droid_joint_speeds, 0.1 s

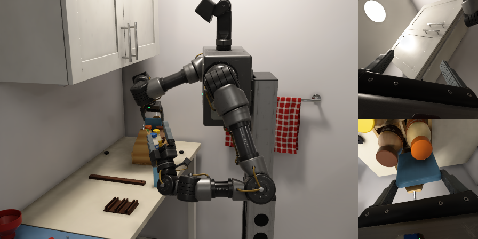R joints 67 -8 82 100 72 -16 -74, 415 -591 187, -7 -43 -90, 99 -16 0, 100. L joints -25 22 9 120 -31 64 111, 303 239 377, 26 -59 77, 56 -55 -62, 110. Torso joints 935. Base. Camera 152 1622 824, 5 -96 -28, -100 -5 -1

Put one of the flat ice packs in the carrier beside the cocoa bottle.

[0.05, -0.02, 0.18, 0.13, -0.14, -0.02, -0.12, 0.18, 0.00, -0.01, 0.02, 0.03, 0.01, -0.02, 0.03, 0.00, -0.009, 0.000, 0.000, 0.00]
